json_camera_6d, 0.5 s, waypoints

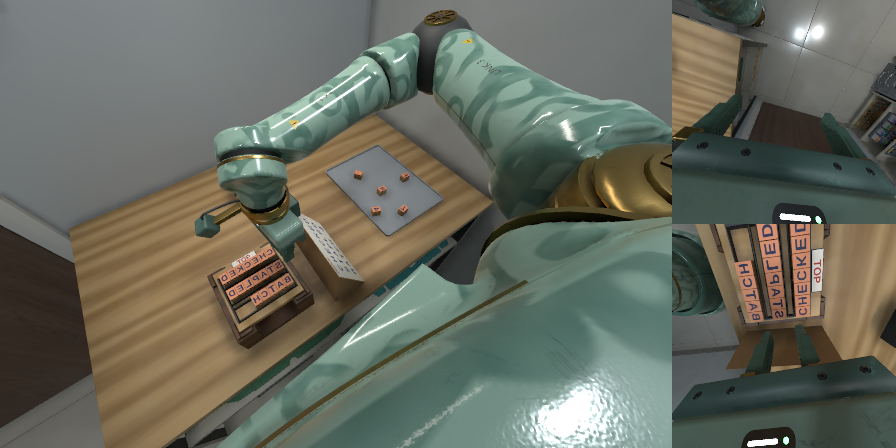R -101 44 480, -1 56 83, -67 -61 41, 31. L -520 260 80, 0 56 83, -76 54 -36, 110. Base. Head -40 56. Camera 559, 0 -56 -83
{"right": {"position": [-0.101, 0.044, 0.480], "rotation": [-0.741, 0.552, -0.381, -0.671, -0.614, 0.415], "gripper": 0.031}, "left": {"position": [-0.520, 0.260, 0.080], "rotation": [0.645, 0.633, -0.428, -0.764, 0.535, -0.360], "gripper": 0.110}, "base": [0.000, 0.000, 0.000], "head": [-0.701, 0.976]}

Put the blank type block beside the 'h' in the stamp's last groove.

{"right": {"position": [-0.002, -0.100, 0.593], "rotation": [-0.548, 0.691, -0.472, -0.836, -0.456, 0.304], "gripper": 0.031}, "left": {"position": [-0.520, 0.260, 0.080], "rotation": [0.645, 0.633, -0.428, -0.764, 0.534, -0.361], "gripper": 0.110}, "base": [0.000, 0.000, 0.000], "head": [-0.701, 0.976]}
